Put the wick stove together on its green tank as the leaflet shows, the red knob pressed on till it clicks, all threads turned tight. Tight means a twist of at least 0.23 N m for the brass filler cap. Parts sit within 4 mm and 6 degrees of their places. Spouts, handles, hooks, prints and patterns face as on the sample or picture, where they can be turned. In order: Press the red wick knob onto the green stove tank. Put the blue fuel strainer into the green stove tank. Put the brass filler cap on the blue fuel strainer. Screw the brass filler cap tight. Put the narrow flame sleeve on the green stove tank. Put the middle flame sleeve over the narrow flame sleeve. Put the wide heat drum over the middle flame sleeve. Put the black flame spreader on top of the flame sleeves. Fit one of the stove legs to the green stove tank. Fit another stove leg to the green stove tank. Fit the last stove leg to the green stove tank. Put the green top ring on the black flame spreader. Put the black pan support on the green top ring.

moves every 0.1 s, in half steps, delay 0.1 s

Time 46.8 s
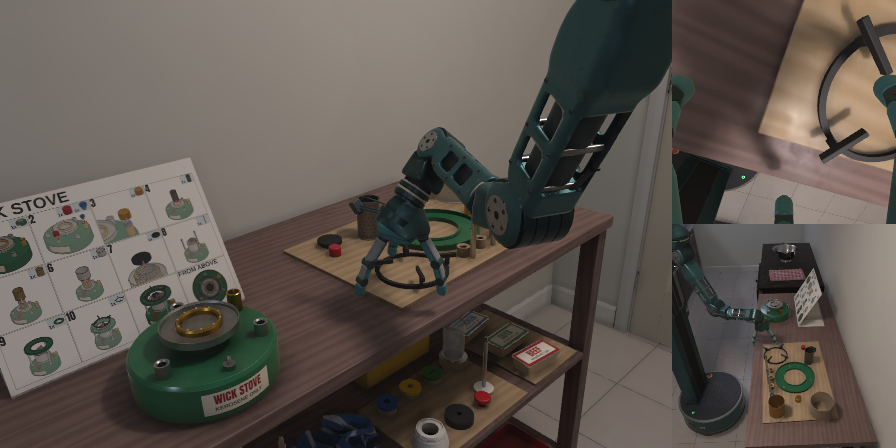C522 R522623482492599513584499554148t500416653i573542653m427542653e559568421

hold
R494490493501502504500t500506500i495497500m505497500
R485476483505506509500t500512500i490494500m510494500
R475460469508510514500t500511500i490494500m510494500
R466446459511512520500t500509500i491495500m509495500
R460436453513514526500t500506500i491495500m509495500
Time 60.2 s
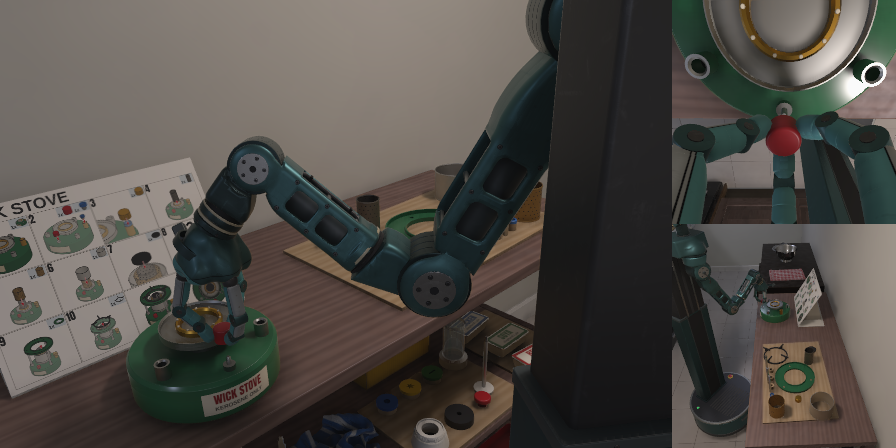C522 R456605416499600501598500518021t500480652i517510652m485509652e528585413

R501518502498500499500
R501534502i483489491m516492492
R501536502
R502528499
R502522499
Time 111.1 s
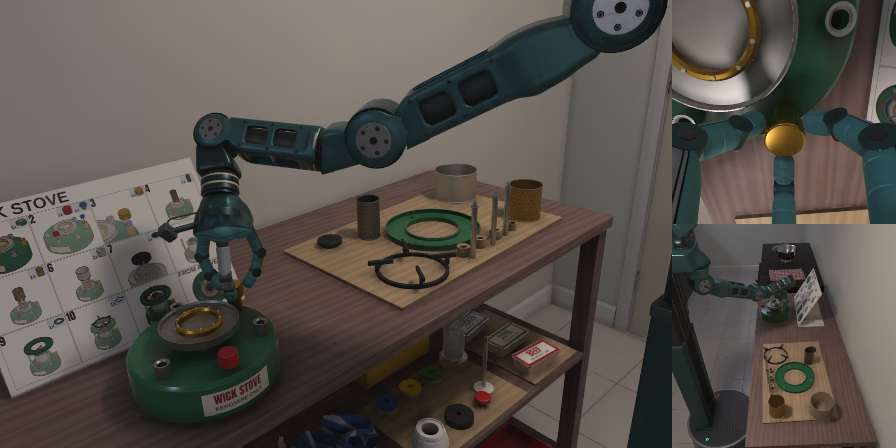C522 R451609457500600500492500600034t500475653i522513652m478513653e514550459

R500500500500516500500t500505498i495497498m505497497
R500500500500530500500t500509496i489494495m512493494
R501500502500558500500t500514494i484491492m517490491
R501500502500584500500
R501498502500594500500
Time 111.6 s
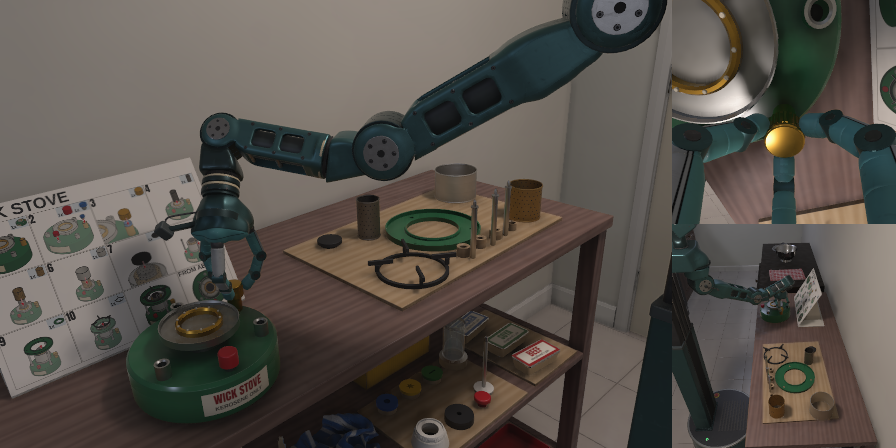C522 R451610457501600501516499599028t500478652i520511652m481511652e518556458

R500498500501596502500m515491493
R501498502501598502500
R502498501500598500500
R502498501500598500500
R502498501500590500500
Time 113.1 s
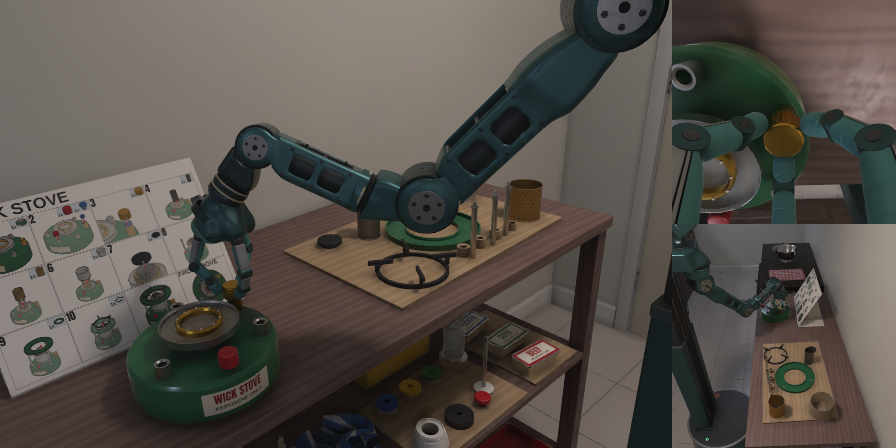C522 R451610457500600500599500517031t500476653i521512652m479512653e531573450

R502500499500418500500t500496500i503502500m497502500
R500500500500406500500t500497499
R500500500500402500500i501501500
R499498502498402501500t500499500m498501500
R498500501498402501500i501500500
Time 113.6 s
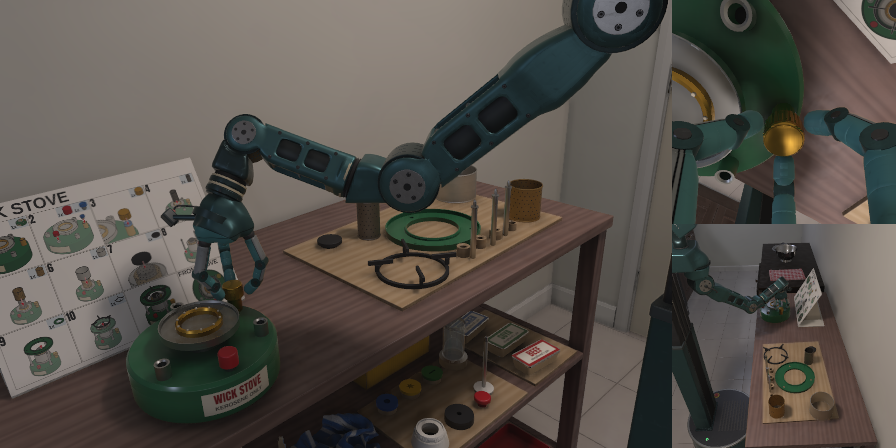C522 R451610457500600501558499582039t500472652i524514652m476514653e525567456

R498500501500404500500
R500498500500410500500
R500498500500444500500
R499500498500480500500
R502500499
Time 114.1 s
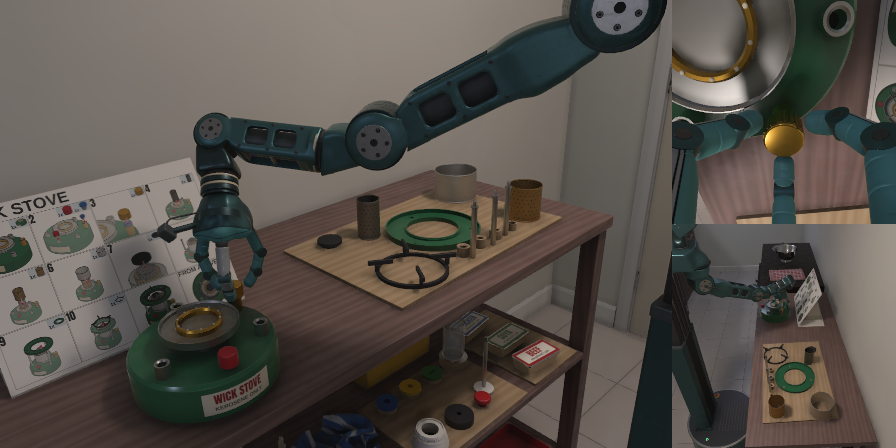C522 R451610457500600500492500600040t500472652i524514652m475514653e514550459

R502500501500500500500
R501500502
hold
hold
Rt500503500i498499500m503498500
R500500500500502500500t500505500i496498500m505497500
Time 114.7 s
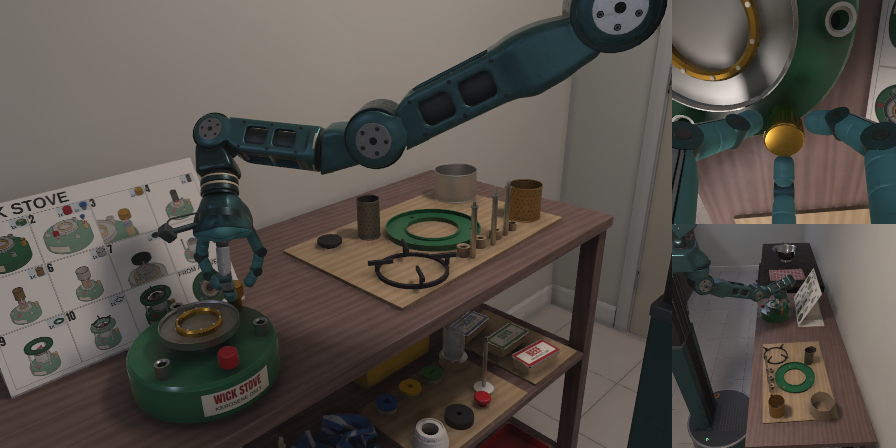C522 R451609457500600500491500600040t500472652i524514652m475514653e514550459

Rt500505500
R500500500500504500500t500505500i496498500m504497500
R500500500500516500500t500502499i498499499m502499499
R500500500500532500500t500506497i493496497m508495496
R501500502500558500500t500510495i487493494m514492493
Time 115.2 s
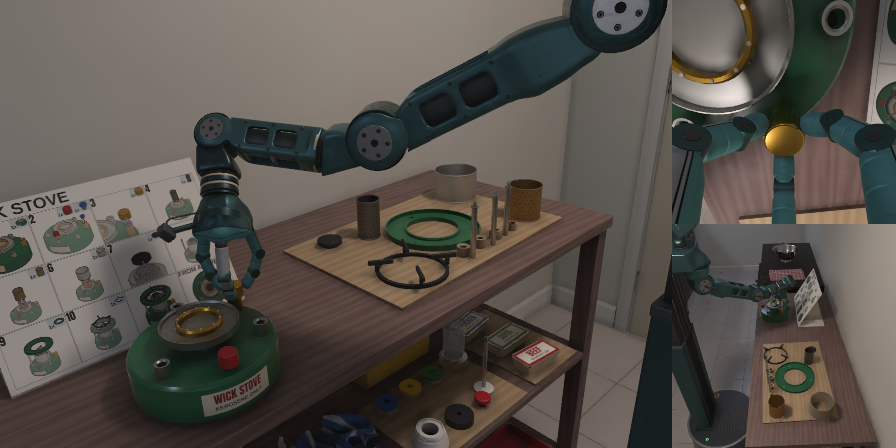C522 R451610457500600500497500600031t500477653i521512652m480512653e515551459

R501500502500582500500t500513495i485491493m516491492
R500498500500594500500t500512495
R502498499500598500500
R502498501500598500500
R502498501501598502500
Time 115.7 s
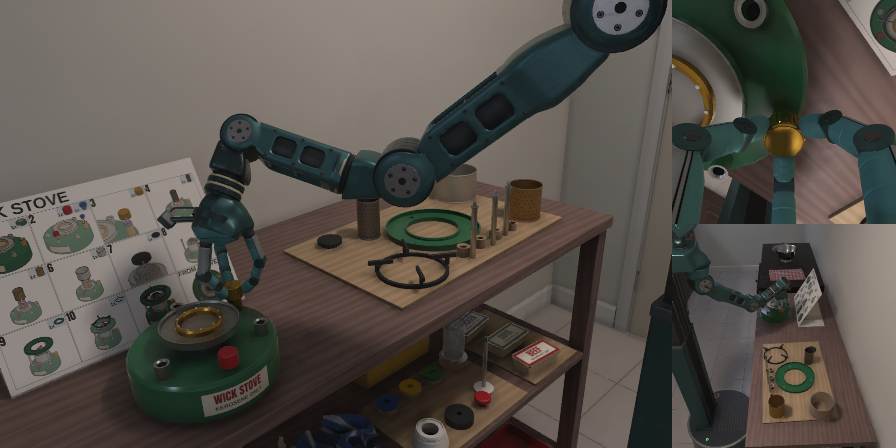C522 R451610457501600500564499577028t500478652i519511652m481511652e525566456

R502498501501598502500
R502498501500590500500
R501498502500556500500
hold
R501498502502504499500
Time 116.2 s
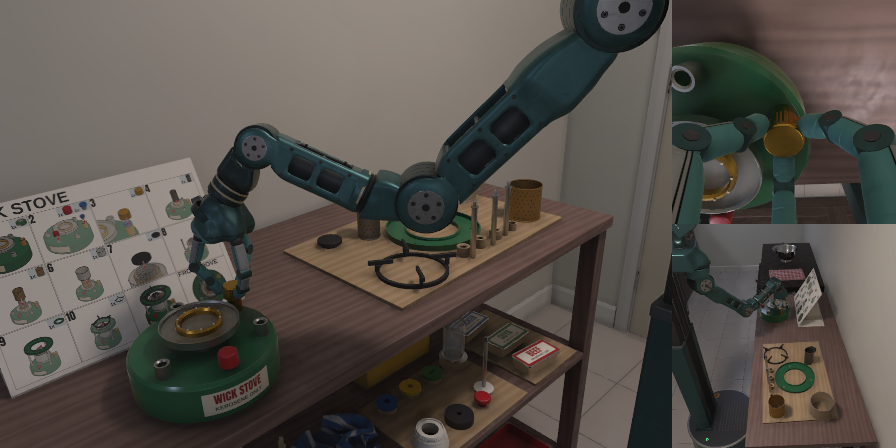C522 R451610457500600500599500510027t500478652i519511652m481511652e531573450

hold
hold
R502498501500498500500t500509496i490494495m511493494
R502498501500494500500t500503499i496498499m504498499
R500500500500482500500t500499500i501500500m499500500
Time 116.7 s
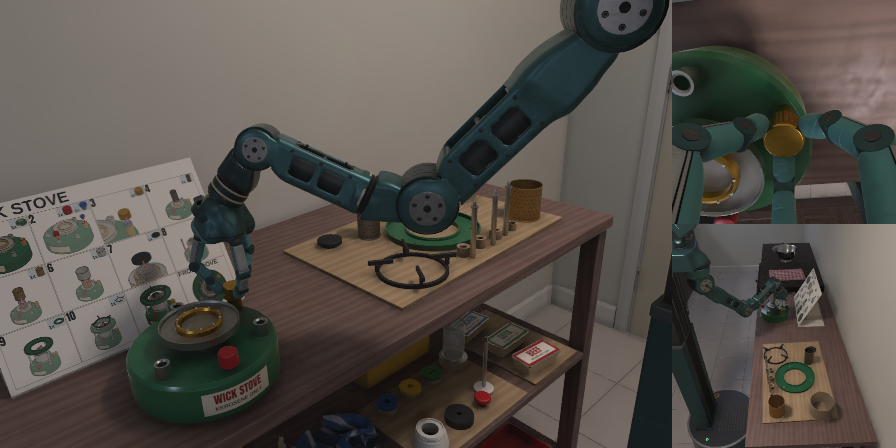C522 R451610457500600500600500508028t500478652i519511652m481511652e531573449

R500500500499466498500t500499500i501501500m499501500
R502500499499440498500t500498500i501501500m499501500
R502500499500416500500t500498500i502501500m498501500
R500500500500406500500t500497500i503502500m497501500
R500500500500404500500
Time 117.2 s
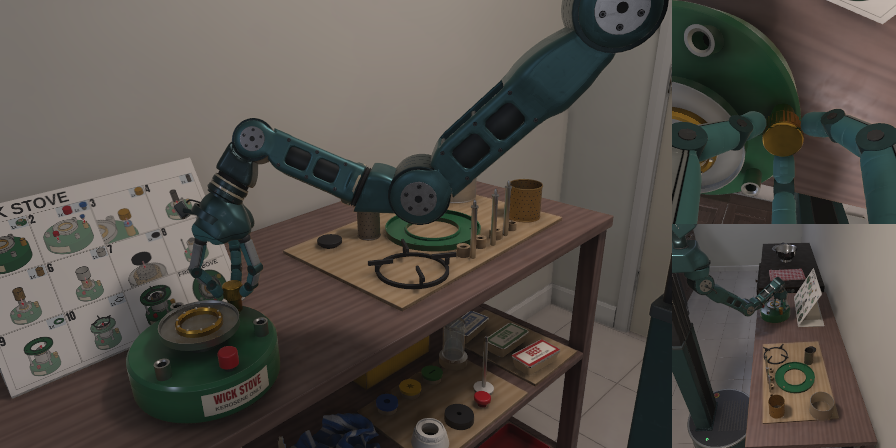C522 R451610457500600501583499556034t500474652i522513652m478512652e529571453

R498500501498402501500m498501500
R498500501498402499500t500499500m498501500
R499500502500404500500t500499500i501501500
R500498500500410500500
R499498498498444501500
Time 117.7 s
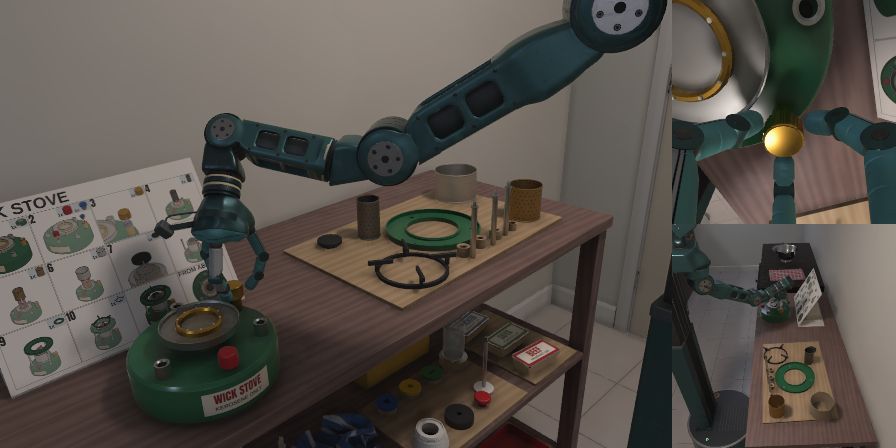C522 R451610457500600501501499600040t500472652i524514652m475514652e516553459

R499498498498478501500
hold
hold
R501500502502502499500t500502500i498499500m502499500
Rt500505500i496498500m504498500
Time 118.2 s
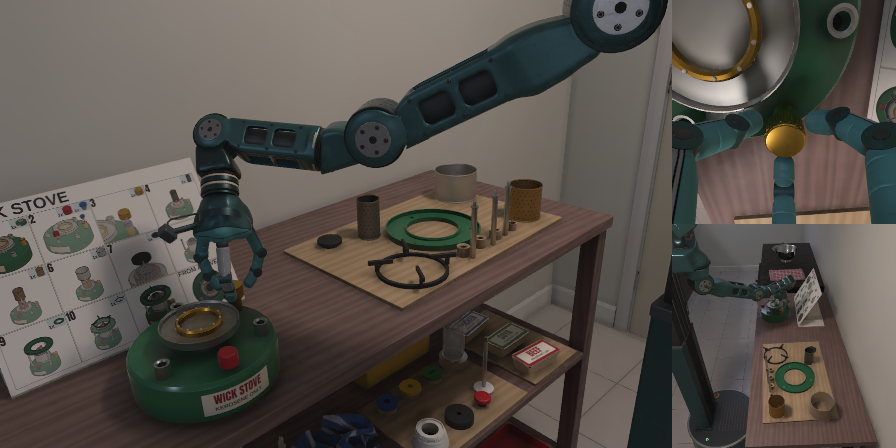C522 R451610457500600500491500600040t500472652i525514652m475514652e514549459

R500502500500504500500
R500500500500506500500t500505500i496498500m504498500
R500500500500516500500t500501500i499499500m501499500
R500500500500530500500t500505498i494497497m506497497
R501500502500558500500t500509496i488493495m512493494
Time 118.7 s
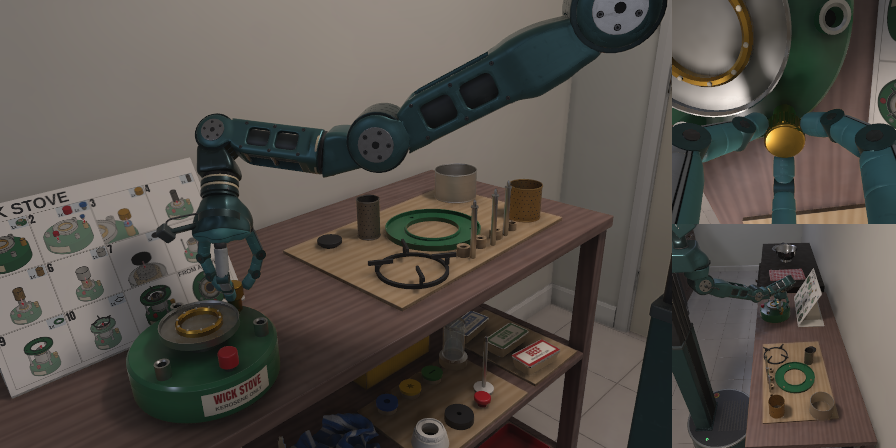C522 R451610457500600500500500600032t500476653i521512652m479512653e515551459

R501500502500582500500t500513494i484491492m516491491
R502498501500594500500m515491493
R502498501500598500500i486492493
R502498501500598500500
R502498501501596502500
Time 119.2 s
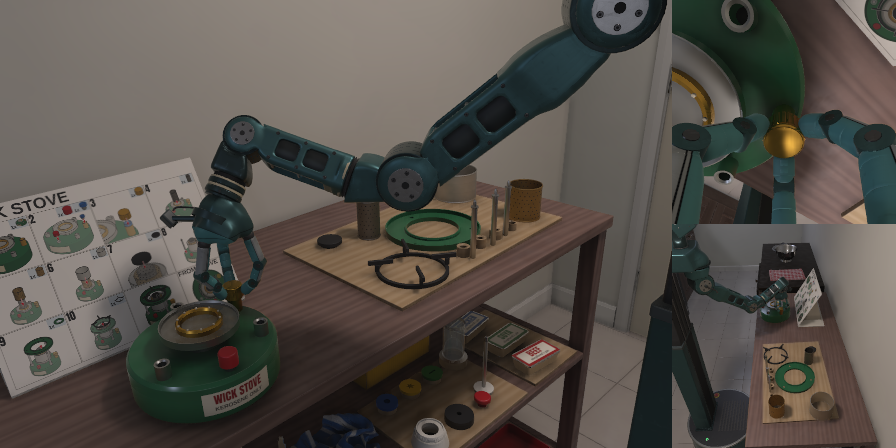C522 R451610457501600500571499571028t500478652i519511651m481511652e525566456

R502498501502596501500
R502498501502590499500
R501498502500558500500
hold
hold
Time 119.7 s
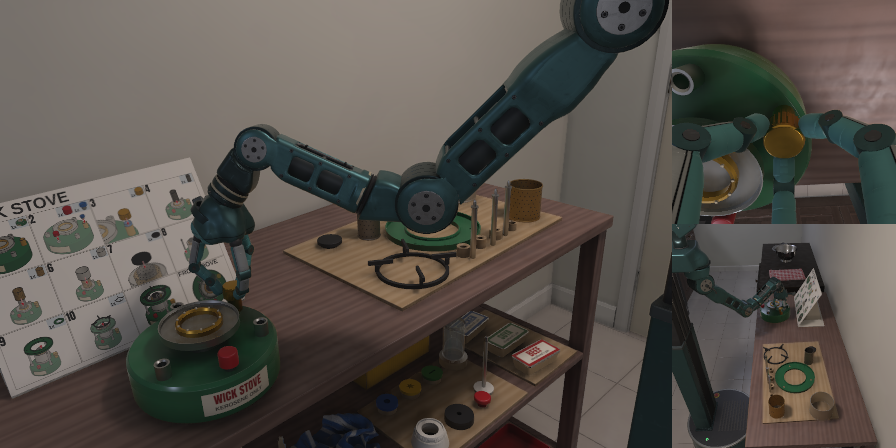C522 R451610457500600500600500509028t500478652i519511651m480511652e531573450

R502498501502500499500
hold
R502498499
Rt500509496i490494495m511493495
Rt500503499i496498499m504498499
R502498499500496500500t500499500i501500500m499500500
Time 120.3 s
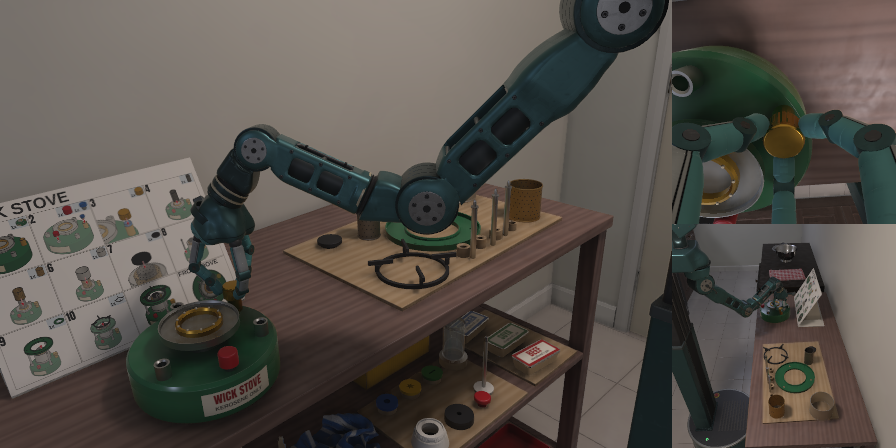C522 R451610457500600500600500508029t500477652i520511652m480511652e531573449

R502498499500484500500t500499500m499501500
R500498500500468500500t500498500i501501500m498501500
R500500500500440500500t500498500i502501500m498501500
R500500500500416500500t500498500m498501500
R501500502498406499500
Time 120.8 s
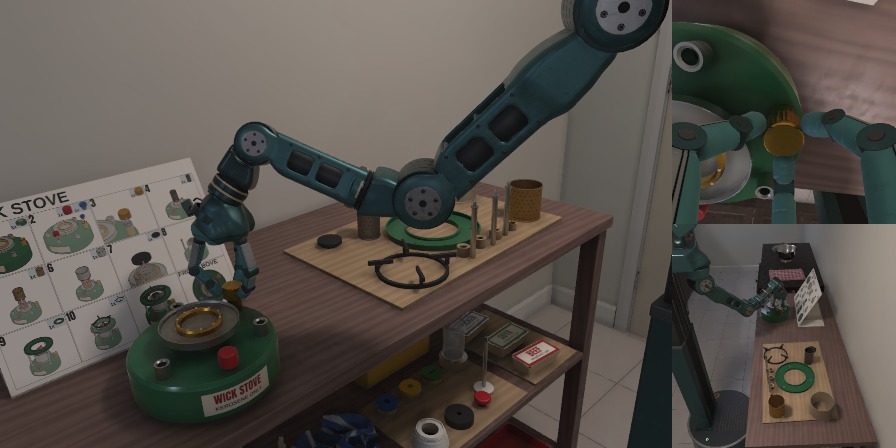C522 R451610457500600501587499549035t500474652i522513652m478513652e529571453

R500500500498404499500m498501500
R498498501500402500500t500499500i502501500
R498498501501402502500t500498500m498501500
R499500502498404501500
R500500500498410501500
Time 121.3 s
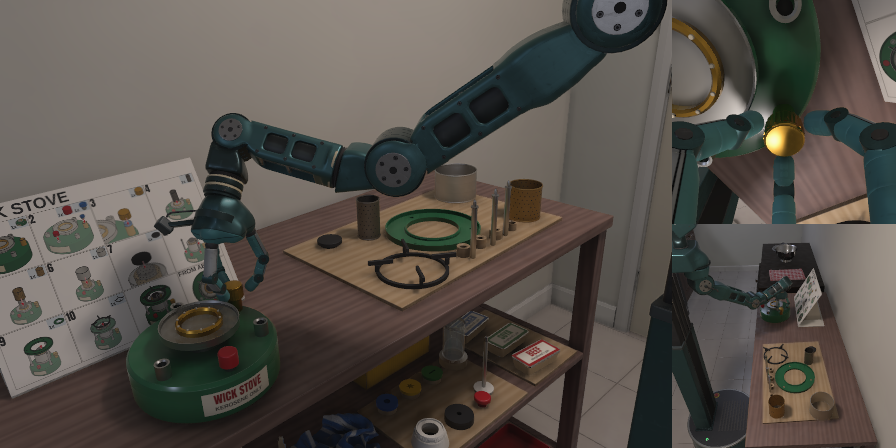C522 R451610457500600501526499597039t500472652i524514652m476514652e521561458

R500498500500442500500
hold
Ri501500500
hold
Rt500502500i498499500m502499500
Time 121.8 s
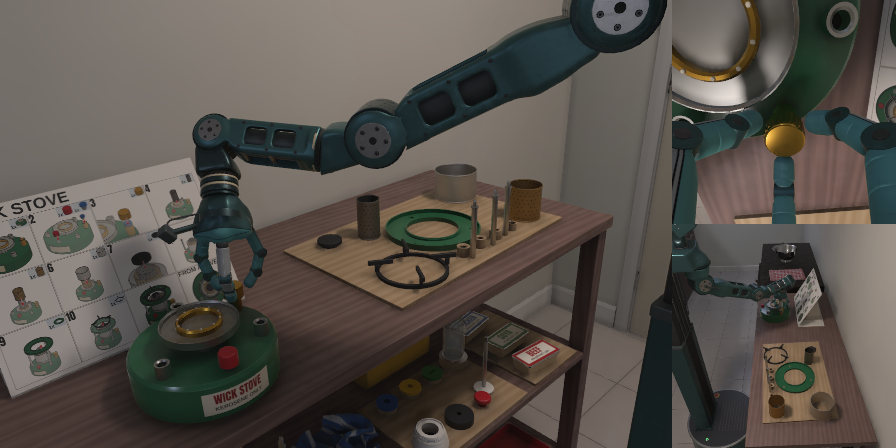C522 R451610457500600500491500600040t500471652i524514652m475514652e514550459

Rt500504500i497498500m504498500
R500500500500502500500t500504500
R500500500t500504500i497498500m504498500
R500500500500504500500t500504500i496498500m504498500
R500500500500516500500t500502499i497498499m503498499
R500500500500532500500t500506497i492495496m509495496
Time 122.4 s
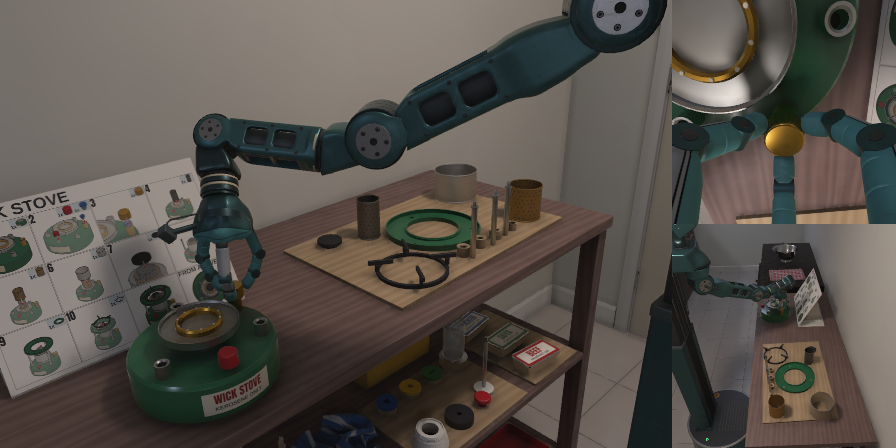C522 R451610457500600500493500600032t500476652i521512652m479512652e514550459

R501500502500558500500t500511495i486492493m515492492
R501500502500582500500t500512495i485491492m515491492
R500498500500594500500i486492493
R502498499501598502500
R502498501501598502500
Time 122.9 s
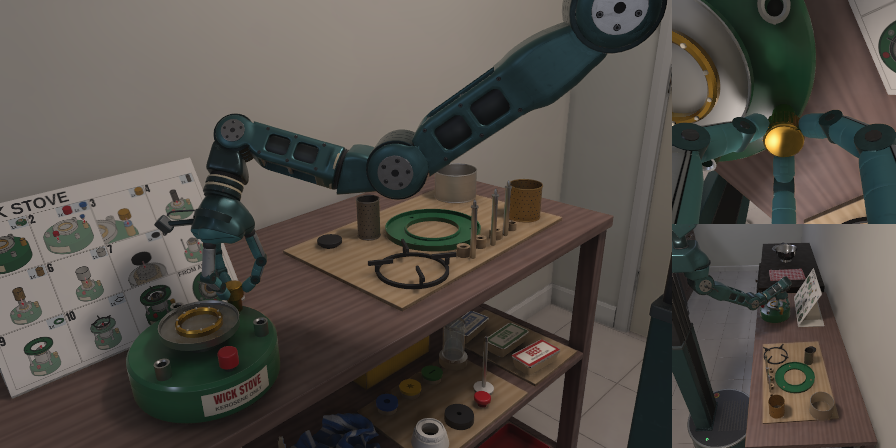C522 R451610457501600500549499587028t500477652i520511651m481511652e523563457

R501498502500598500500
R501498502500596500500
R502498501500590500500
R501498502501558502500
hold
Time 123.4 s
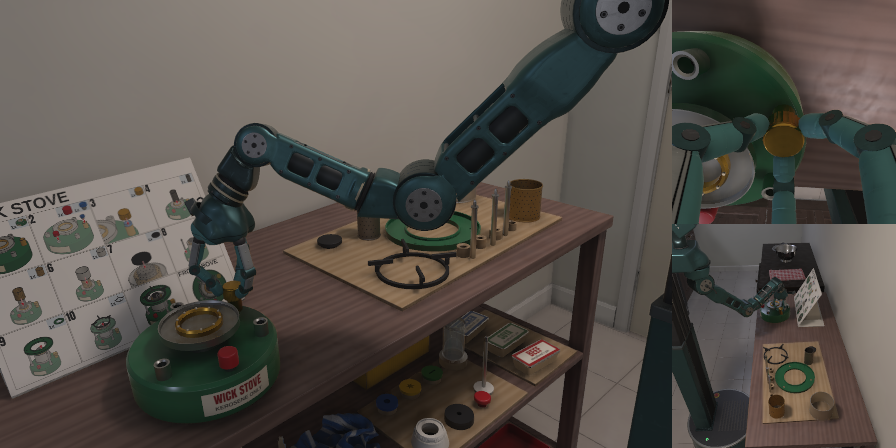C522 R451610457500600500598500518028t500477652i519511651m481511651e531573451

hold
hold
Rt500506498i493496497m507496497
R501498502499494498500t500499500i499500500m501500500
R501498502499482498500i501500500m499500500
